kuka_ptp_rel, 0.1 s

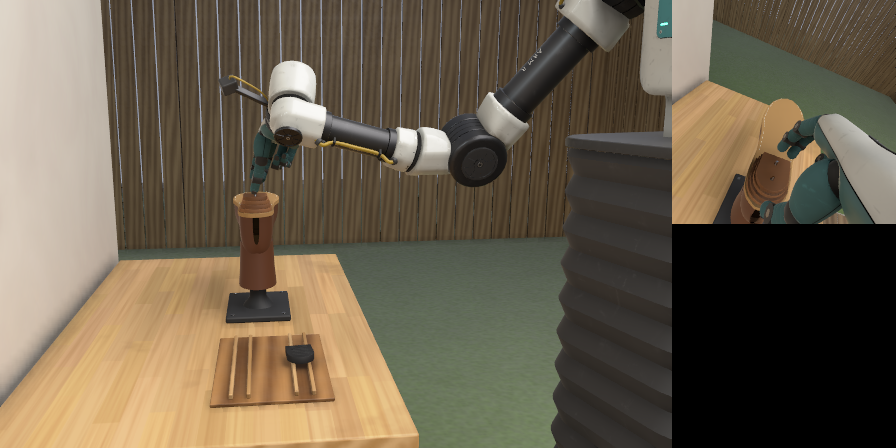R joints 25 26 80 -25 -95 97, 474 -557 259, 24 -24 -94, -29 -94 17, 58, tips 15 11 124, 23 83 125, 6 83 125, -9 40 65, -22 40 58. Torso joints 448. Base. Camera 731 650 420, -31 -93 -20, -95 32 0

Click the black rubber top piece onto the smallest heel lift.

PTP_REL {A1 -3.69, A2 -2.61, A3 2.17, A4 -5.35, A5 4.35, A6 6.58}
GRIP(57.8)
